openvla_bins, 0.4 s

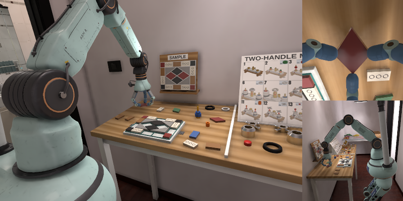R -37 25 941, 11 94 31, 91 -22 34, 43, tips 0 -30 133, 25 14 132, -26 14 132. Base. Camera 348, -11 -95 -30

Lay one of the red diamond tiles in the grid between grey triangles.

137 147 57 126 118 124 50 128 128 128 128 128 128 128 128 128 128 128 128
